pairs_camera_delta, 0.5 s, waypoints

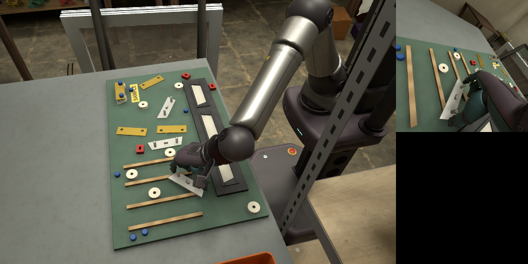R -25 125 814, -1 66 75, -84 -41 35, 61, tips 15 -5 124, 15 98 125, 6 44 74, -10 40 66, -22 39 60. Base. Camera 737, 1 -66 -75

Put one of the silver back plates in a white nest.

position x=+0 y=+0 z=+0 rotation rx=-0.1 ry=+0.1 rz=+0.1 grip=-27 thumb thumb_x=+0 thumb_y=+11 thumb_z=+0 index index_x=+0 index_y=-10 index_z=+0 middle middle_x=+0 middle_y=+0 middle_z=+0 ring ring_x=+0 ring_y=+0 ring_z=+0 little little_x=+1 little_y=+0 little_z=+0 | base forward=+0 left=+0 turn_left=+0.0
